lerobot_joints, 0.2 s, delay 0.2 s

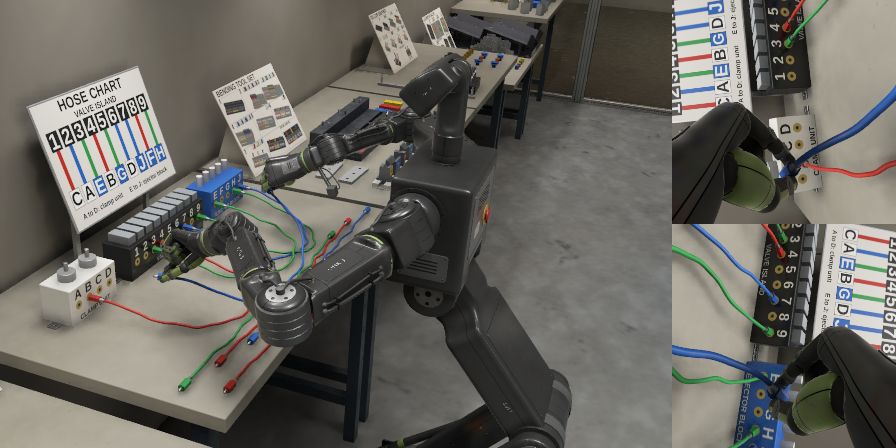R joints 85 59 -92 123 30 -58 14, 538 -219 979, 61 -42 -67, 60 80 4, 2, tips 13 34 124, 16 57 125, 7 45 63, -10 43 56, -22 41 51. L joints 62 69 -65 122 34 -55 0, 533 295 973, 57 45 -69, -65 76 -5, 1, tips 10 -34 124, 18 -56 126, 7 -45 63, -10 -43 56, -22 -42 51. Torso joints 393. Base. Camera -300 1544 1804, 31 -85 -43, -93 -36 5
{"right_j1.pos": 85.5, "right_j2.pos": 59.3, "right_j3.pos": -91.6, "right_j4.pos": 123.3, "right_j5.pos": 29.7, "right_j6.pos": -58.0, "right_j7.pos": 13.8, "right_grip.pos": 2, "right_thumb_x.pos": 12.5, "right_thumb_y.pos": 34.1, "right_thumb_z.pos": 124.4, "right_index_x.pos": 16.0, "right_index_y.pos": 56.7, "right_index_z.pos": 125.3, "right_middle_x.pos": 6.6, "right_middle_y.pos": 44.7, "right_middle_z.pos": 62.5, "right_ring_x.pos": -9.9, "right_ring_y.pos": 43.0, "right_ring_z.pos": 55.8, "right_little_x.pos": -21.7, "right_little_y.pos": 41.4, "right_little_z.pos": 50.6, "left_j1.pos": 62.3, "left_j2.pos": 68.9, "left_j3.pos": -65.3, "left_j4.pos": 122.1, "left_j5.pos": 34.4, "left_j6.pos": -54.9, "left_j7.pos": 0.3, "left_grip.pos": 1, "left_thumb_x.pos": 10.5, "left_thumb_y.pos": -34.4, "left_thumb_z.pos": 123.8, "left_index_x.pos": 17.6, "left_index_y.pos": -55.8, "left_index_z.pos": 125.8, "left_middle_x.pos": 6.6, "left_middle_y.pos": -45.2, "left_middle_z.pos": 62.6, "left_ring_x.pos": -10.2, "left_ring_y.pos": -43.2, "left_ring_z.pos": 55.7, "left_little_x.pos": -22.0, "left_little_y.pos": -42.0, "left_little_z.pos": 50.6, "t1.pos": 392.7, "forward.pos": 0.0, "left.pos": 0.0, "turn_left.pos": 0.0}

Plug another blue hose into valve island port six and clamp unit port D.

{"right_j1.pos": 89.2, "right_j2.pos": 47.4, "right_j3.pos": -94.9, "right_j4.pos": 108.1, "right_j5.pos": 43.3, "right_j6.pos": -42.5, "right_j7.pos": -1.3, "right_grip.pos": 0, "right_thumb_x.pos": 17.2, "right_thumb_y.pos": 55.9, "right_thumb_z.pos": 116.5, "right_index_x.pos": 19.4, "right_index_y.pos": 36.6, "right_index_z.pos": 116.5, "right_middle_x.pos": 6.6, "right_middle_y.pos": 44.0, "right_middle_z.pos": 63.1, "right_ring_x.pos": -10.3, "right_ring_y.pos": 42.6, "right_ring_z.pos": 55.8, "right_little_x.pos": -21.1, "right_little_y.pos": 41.1, "right_little_z.pos": 50.8, "left_j1.pos": 68.6, "left_j2.pos": 65.8, "left_j3.pos": -69.2, "left_j4.pos": 106.4, "left_j5.pos": 62.6, "left_j6.pos": -39.0, "left_j7.pos": -33.4, "left_grip.pos": 0, "left_thumb_x.pos": 20.2, "left_thumb_y.pos": -56.3, "left_thumb_z.pos": 115.9, "left_index_x.pos": 19.7, "left_index_y.pos": -34.8, "left_index_z.pos": 115.8, "left_middle_x.pos": 6.6, "left_middle_y.pos": -45.0, "left_middle_z.pos": 63.0, "left_ring_x.pos": -10.2, "left_ring_y.pos": -42.9, "left_ring_z.pos": 55.6, "left_little_x.pos": -21.4, "left_little_y.pos": -41.6, "left_little_z.pos": 50.9, "t1.pos": 390.6, "forward.pos": 0.0, "left.pos": 0.1, "turn_left.pos": 0.0}
